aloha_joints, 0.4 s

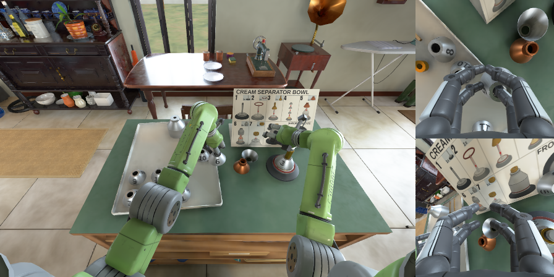R joints 21 -25 88 53 57 -88 119, 631 -274 186, 75 25 -61, -13 -85 -51, 17, tips 18 -17 147, 18 17 147, -18 17 147, -18 -17 146. L joints -21 15 69 24 42 -113 109, 618 -35 104, 21 -18 -96, -65 -76 0, 0, tips 18 6 146, 18 -7 146, -18 -9 145, -18 9 145. Torso joints 726. Base. Camera 114 -1 694, 70 0 -72, 0 -100 0
[-0.369, 0.264, 1.197, 0.424, 0.738, -1.972, 1.898, 0.00, 0.018, 0.006, 0.146, 0.018, -0.007, 0.146, -0.018, -0.009, 0.145, -0.018, 0.009, 0.145, 0.368, -0.428, 1.539, 0.924, 1.001, -1.538, 2.082, 0.14, 0.018, -0.017, 0.147, 0.018, 0.017, 0.147, -0.018, 0.017, 0.147, -0.018, -0.017, 0.146, 0.726, 0.000, 0.000, 0.000]

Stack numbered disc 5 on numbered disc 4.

[-0.369, 0.263, 1.198, 0.424, 0.738, -1.972, 1.898, 0.00, 0.018, 0.005, 0.145, 0.018, -0.003, 0.144, -0.018, -0.007, 0.145, -0.018, 0.007, 0.145, 0.336, -0.458, 1.426, 0.932, 0.923, -1.366, 2.008, 0.14, 0.018, -0.017, 0.147, 0.018, 0.017, 0.147, -0.018, 0.017, 0.146, -0.018, -0.017, 0.146, 0.726, 0.000, 0.000, 0.000]
